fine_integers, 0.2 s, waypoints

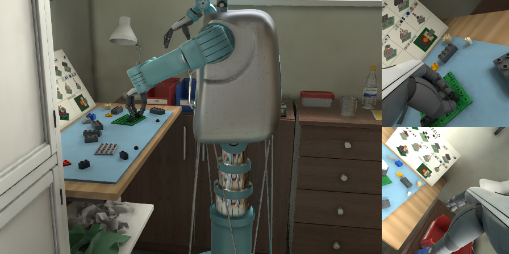R 299 -467 285, 0 0 -100, 100 0 0, 96, tips 15 -12 123, 21 106 124, 4 106 125. L 422 -196 38, -4 1 -100, -97 24 4, 10, tips 14 -33 124, 20 -58 125, 4 -59 124. Base. Camera -113 1632 557, 16 -94 -29, -99 -17 0
29894,-46705,28466,22205,22207,5,9600,1502,-1202,12307,2122,10563,12425,404,10632,12533,42152,-19590,3763,19208,-24528,-439,1026,1418,-3314,12416,2035,-5809,12478,428,-5870,12445,0,0,0

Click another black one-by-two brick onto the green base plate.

29976,-46759,28326,22214,22215,-1,9600,1500,-1198,12309,2123,10560,12426,403,10630,12534,42316,-19359,2963,19213,-24294,-885,0,1701,-5172,11778,2043,-4863,12099,451,-5524,12295,-31,32,-1
